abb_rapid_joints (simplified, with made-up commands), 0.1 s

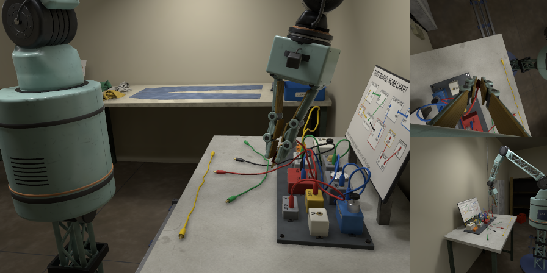R joints 101 45 111 -9 38 -67, -127 -628 217, -5 25 -97, 45 87 20, 12. Torso joints 348. Base. Camera -886 -612 501, 93 18 -31, 17 -98 -5
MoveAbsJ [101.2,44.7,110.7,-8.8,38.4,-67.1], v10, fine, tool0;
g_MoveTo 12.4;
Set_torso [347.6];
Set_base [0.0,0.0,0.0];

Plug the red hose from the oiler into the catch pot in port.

MoveAbsJ [104.9,44.2,109.0,7.0,35.9,-85.5], v800, fine, tool0;
g_MoveTo 0.0;
Set_base [0.0,-0.1,0.0];
